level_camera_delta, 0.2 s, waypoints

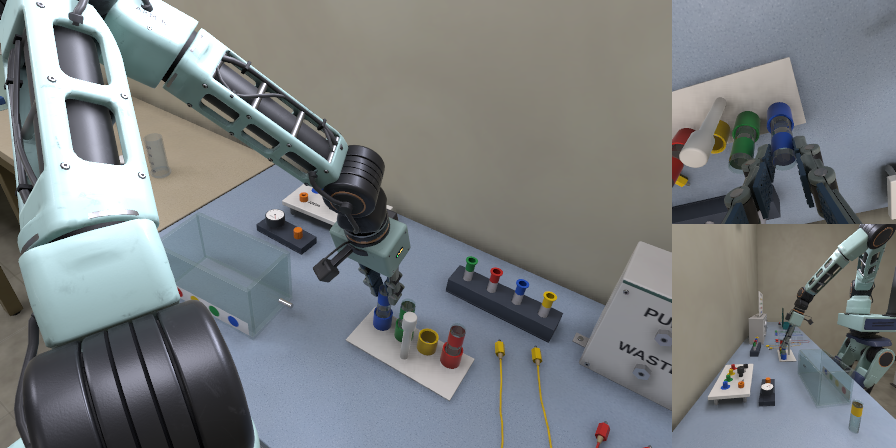R 93 588 579, 23 93 27, -80 2 60, 22. Base. Camera 1443, 1 62 79, 100 -2 0

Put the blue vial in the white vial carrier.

R500505499500500500497 B500500500
